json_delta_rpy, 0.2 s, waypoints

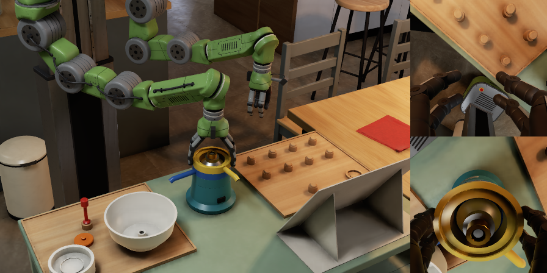R 599 62 162, 0 0 -100, 66 75 0, 112, tips 19 -64 148, 18 64 148, -18 63 148, -18 -64 148. L 494 369 182, 0 0 -100, 49 -87 0, 46, tips 18 31 147, 18 -31 147, -18 -30 146, -18 30 146. Base. Camera 1677 -914 1144, -64 56 -53, 65 76 2

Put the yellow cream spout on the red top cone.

{"right": {"position": {"x": 0.0, "y": 0.0, "z": 0.2}, "grip": 0.98, "thumb": {"thumb_x": 0.0, "thumb_y": -7.4, "thumb_z": 0.0}, "index": {"index_x": 0.0, "index_y": 6.1, "index_z": 1.0}, "middle": {"middle_x": 0.0, "middle_y": 6.1, "middle_z": 1.0}, "ring": {"ring_x": 0.0, "ring_y": -6.3, "ring_z": 1.0}}, "left": {"rotation": {"roll": 0.0, "pitch": 0.1, "yaw": 0.0}, "thumb": {"thumb_x": -0.1, "thumb_y": 0.4, "thumb_z": 0.1}, "index": {"index_x": 0.0, "index_y": -0.3, "index_z": -0.1}, "middle": {"middle_x": 0.0, "middle_y": 0.3, "middle_z": 0.2}, "ring": {"ring_x": 0.0, "ring_y": -0.5, "ring_z": 0.1}}}
